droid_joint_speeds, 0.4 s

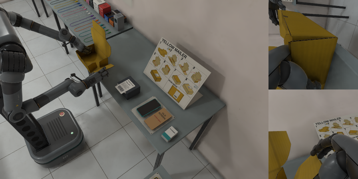R joints -30 12 -17 116 10 1 46, 486 -178 112, 66 63 -42, 75 -49 44, 71, tips 14 4 123, 27 89 125, 6 95 124, -16 89 121. L joints 16 55 -52 90 -60 14 46, 547 142 30, 73 -6 -68, 5 100 -3, 5, tips 17 -35 123, 24 -56 124, 6 -56 123, -13 -54 120. Torso joints 717. Base. Camera 139 -1083 1125, 35 50 -79, 83 -56 1

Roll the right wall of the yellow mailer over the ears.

[0.36, 0.57, -0.34, -0.12, 0.06, 0.06, 0.01, 0.29, 0.002, -0.002, 0.000, -0.001, -0.001, 0.000, 0.000, -0.001, -0.001, 0.001, -0.001, 0.000, -0.01, 0.00, 0.01, 0.00, 0.00, 0.00, -0.01, 1.00, 0.000, 0.000, 0.000, 0.000, 0.000, 0.000, 0.000, 0.000, 0.000, 0.000, 0.000, 0.000, 0.000, 0.000, 0.000, 0.000]
